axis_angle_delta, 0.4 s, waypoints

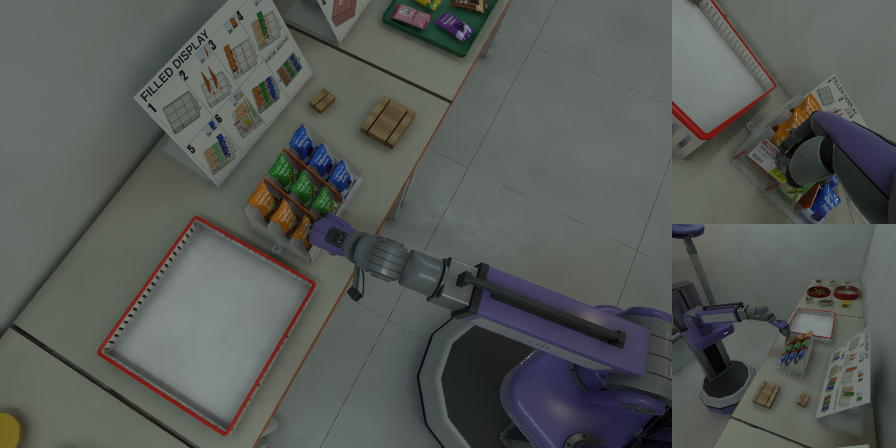R 631 329 82, 31 -8 -95, 86 46 24, 0, tips 17 49 118, 22 62 122, 4 61 124, -9 31 78, -18 32 70. Base. Camera 349 510 1097, 27 -21 -94, -60 -80 1

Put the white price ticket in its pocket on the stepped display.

position: -0.2 0.4 -0.7; gripper: 0.0; thumb: 0.0 0.7 -0.4; index: 0.0 -0.4 -0.1; middle: 0.0 -0.2 -0.1; ring: 0.0 0.0 0.0; little: 0.1 0.0 0.0
base: 0.0 0.0 0.0
